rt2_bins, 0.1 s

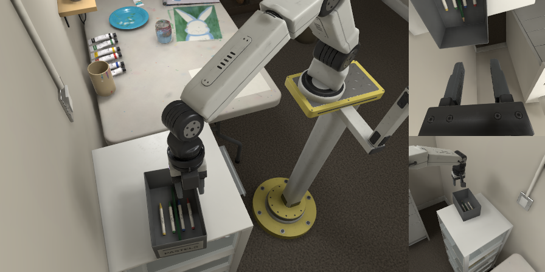R 603 246 224, 3 20 -98, -99 12 0, 35. Camera 670 530 815, -19 -56 -81, -95 32 0

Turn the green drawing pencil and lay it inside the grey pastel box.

1 128 128 128 128 128 128 125
